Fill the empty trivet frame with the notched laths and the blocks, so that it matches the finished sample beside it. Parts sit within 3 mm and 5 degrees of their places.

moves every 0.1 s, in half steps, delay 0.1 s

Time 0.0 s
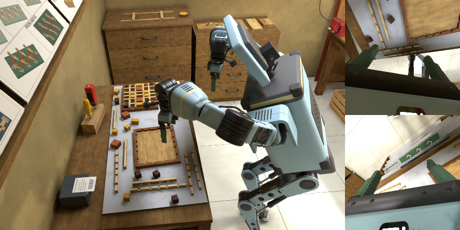C539 R551703561499600500469500405110e579661631 L492704473501600500531500595110e546649417

hold
B501500503
B502499510
B504498520
B507498531
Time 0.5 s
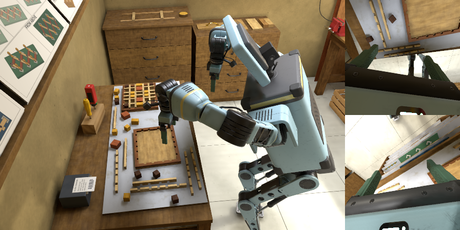C539 R551703561499600500470500405110e577661631 L492704472501600500530500595110e547649416

B510498541
B512497550
B513496557
B514496564
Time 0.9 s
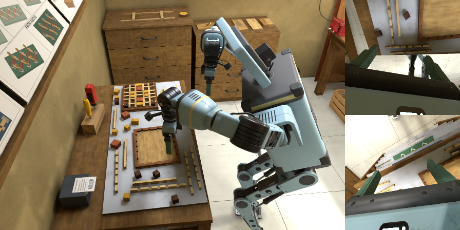C539 R541703551499600500484500401110e561661626 L496705455501600500516500599110e555649409

B516496570
B517495574
B518495577
B518495580
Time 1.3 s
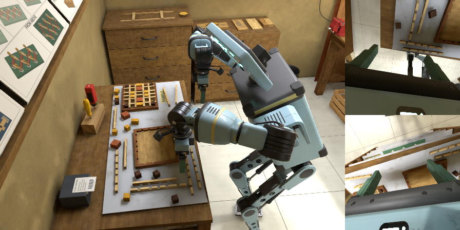C539 R529703535499600500505500400110e533661613 L505705431500600501495500600110e573649399

B518496581
B518496579
B518495577
B517495574
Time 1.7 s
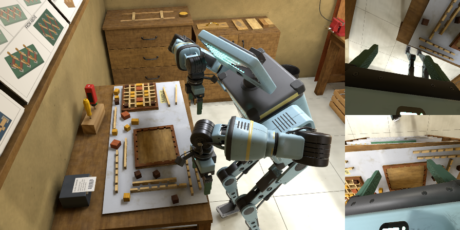C539 R521703514500600500529500404110e506661590 L522705408500600501471499596110e596649393

B515496569
B514496562
B512497555
B511497548
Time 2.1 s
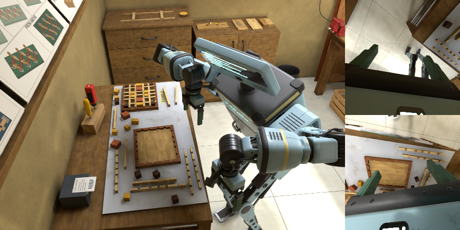C539 R518703495500600500548500412110e487661566 L541705392500600501452499588110e616649392

B509497539
B507498529
B504499519
B502499509
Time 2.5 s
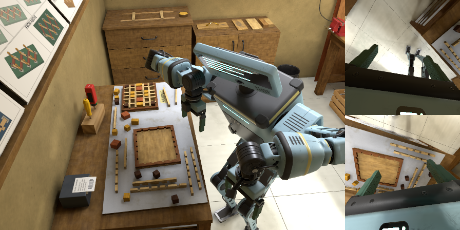C539 R517703485500600499557500418110e479661550 L551705385500600501443500582110e628649393

hold
hold
hold
hold
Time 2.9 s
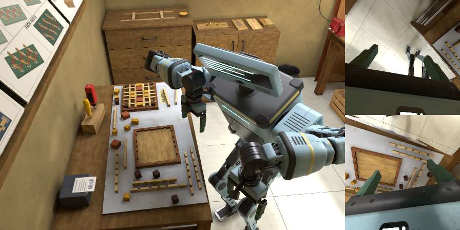C539 R517703485500600499558500418110e478661549 L552704384500600501443500582110e629649394

R493510491500502500493
R483520481500506500472
R467538467500512500500
R454552453500518500470
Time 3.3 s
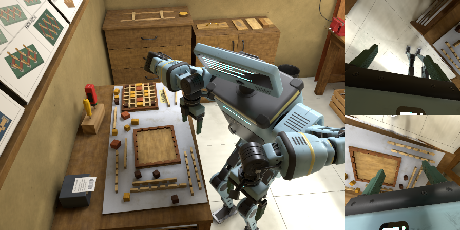C539 R515706482500600499555500417083e477663547 L552704384500600501443500582110e629649394

R446562443500520500500
R444564441500520502468e497528467
R444564441498522502500
R444562439498522502477
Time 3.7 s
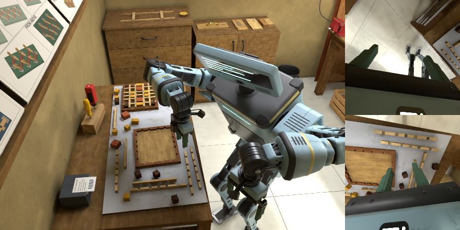C539 R503719470500600500542500409038e476670541 L552704384500600501443500582110e629649394

R444564439500520500500
R444566439500520500500
R444566441498520502500
R444564441498520502500
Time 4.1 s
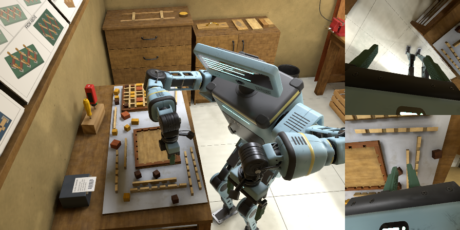C539 R491733457500600500527500404022e476678533 L552705384500600501443500582110e629649394

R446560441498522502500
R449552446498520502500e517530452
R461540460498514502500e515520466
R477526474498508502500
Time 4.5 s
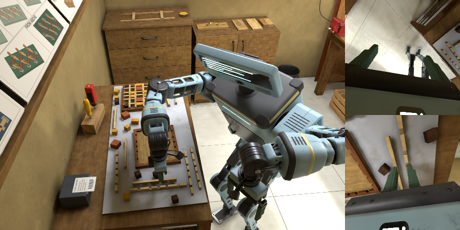C539 R480746445500600500513500401022e479686523 L552705384500600501443500582110e629649394

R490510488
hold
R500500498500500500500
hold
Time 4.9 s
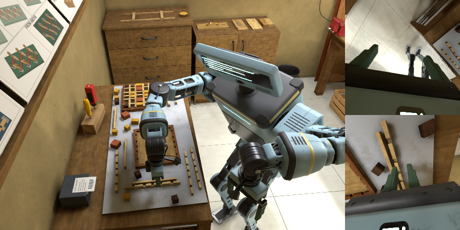C539 R478748443499600499510499401022e480688520 L552705384500600501443500582110e629649394

R500500500
R500498502
R498488502
R493482503500500500491
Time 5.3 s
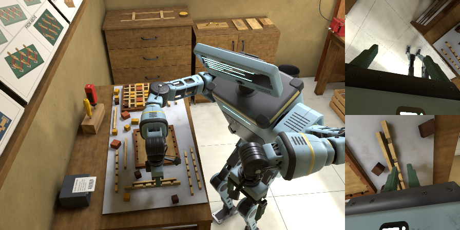C539 R478748443499600499510500401022e480688520 L552705384500600501443500582110e629649394

R476486513
R461496520500500498500
R467510517
R485520508
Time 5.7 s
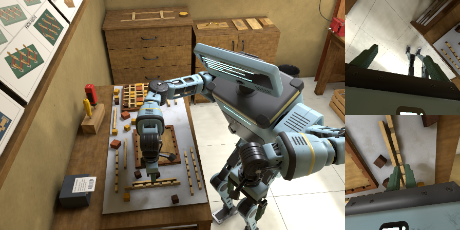C539 R472745446500600499510499401013e479687522 L552704384500600501443500582110e629649394

hold
R500504500
R500500500
hold
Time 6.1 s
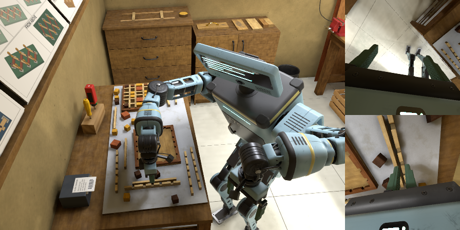C539 R472748446500600500510500401013e478689523 L552704384500600501443500582110e629649394

R500502500
R500512500
R500526502
R500544502
R500554500
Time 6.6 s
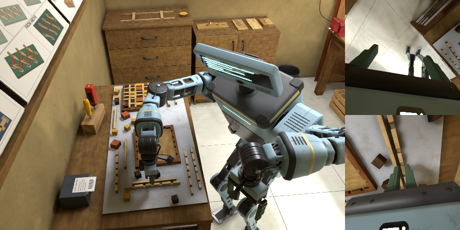C539 R471751447500600500510500401013e478690523 L552704384500600501443500582110e629649394

R500540500
R500524500
R500526500500500500487
R500526500
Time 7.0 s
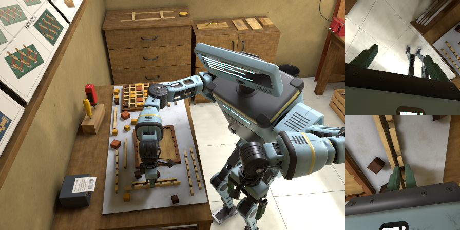C539 R471756447500600499510499401013e478693522 L553704384500600500443500582110e629649394

hold
hold
hold
hold
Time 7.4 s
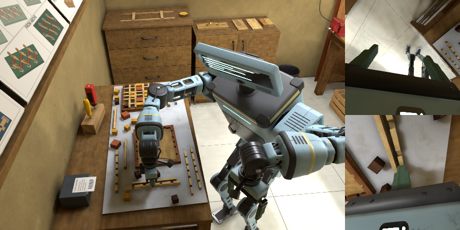C539 R471756447500600499510499401000e478693523 L553704385500600500443500582110e629649394

R498502498
hold
hold
hold
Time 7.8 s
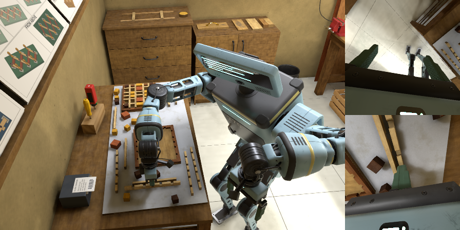C539 R471756447500600500510500401000e478693523 L552705384500600501443500582110e629649394

hold
R500500500
hold
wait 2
R500500500500500500513
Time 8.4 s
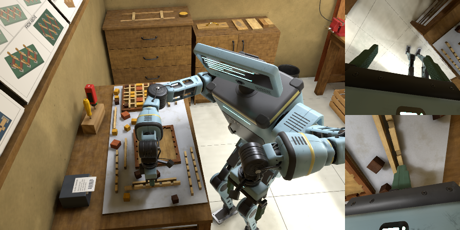C539 R471756447500600499510499401000e478693523 L552704384500600501443500582110e629649394

hold
hold
hold
hold
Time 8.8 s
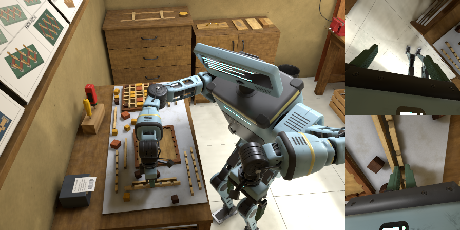C539 R471755447500600499510499401013e478693523 L552704384500600501443500582110e629649394

hold
R502496502
R502474500
R500450498
R500468498
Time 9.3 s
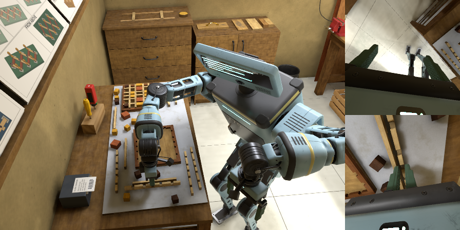C539 R471752447500600499510499401013e478692523 L552705384500600501443500582110e629649394

R502506500502500498500
R500520500
hold
hold
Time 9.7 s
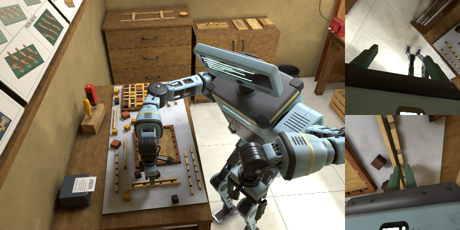C539 R471751447500600500510500401013e478691522 L552705384500600501443500582110e629649394

hold
R500510502498500502500
R500520502
R498532502
R498536500
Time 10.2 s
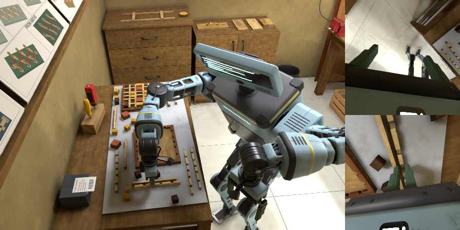C539 R471753447500600499510499401013e478692523 L552704384500600501443500582110e629649394

R500528500
R500526500500500500487
hold
hold
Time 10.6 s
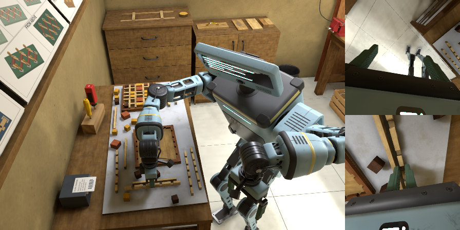C539 R471756447499600499510499401013e478693523 L553704384500600500443500582110e629649394

hold
hold
hold
R498502498
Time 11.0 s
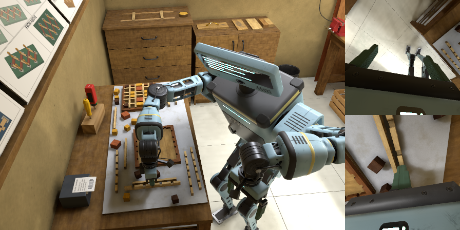C539 R471756447499600499510499401000e478693523 L553704384500600500443500582110e629649394

hold
hold
hold
hold
